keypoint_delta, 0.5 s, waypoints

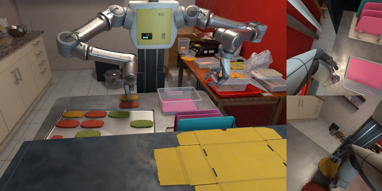R -98 598 1070, 0 100 2, -10 -2 100, 56, tips 13 14 134, 25 86 136, 7 86 135, -11 46 62. L 347 451 976, -61 70 38, -58 -72 39, 16, tips 16 -35 135, 26 -67 135, 7 -67 135, -11 -43 71. Base. Camera 614, 0 48 87, 100 1 0

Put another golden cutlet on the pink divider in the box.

R517435489492501516507501487t500507500i500498500m500496499r500500500 L500500500497497501503503498t500500500i501500500m500500500r500500500 B500500500
